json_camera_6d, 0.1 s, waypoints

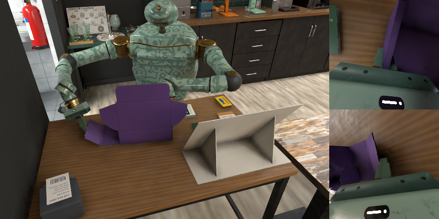R -375 94 1128, 36 90 24, -93 34 11, 0. L 25 84 1176, 4 96 27, -99 6 -8, 9. Base. Camera 739, -1 -83 -55
{"right": {"position": [-0.375, 0.094, 1.128], "rotation": [-0.016, 0.261, -0.965, -0.933, 0.344, 0.108], "gripper": 0.000}, "left": {"position": [0.025, 0.084, 1.176], "rotation": [0.098, 0.262, -0.960, -0.995, 0.061, -0.085], "gripper": 0.009}, "base": [0.000, 0.000, 0.000]}

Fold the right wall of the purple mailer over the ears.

{"right": {"position": [-0.344, 0.071, 1.116], "rotation": [-0.005, 0.265, -0.964, -0.932, 0.348, 0.101], "gripper": 0.000}, "left": {"position": [0.026, 0.092, 1.179], "rotation": [0.108, 0.234, -0.966, -0.993, 0.070, -0.094], "gripper": 0.007}, "base": [-0.001, 0.000, 0.000]}
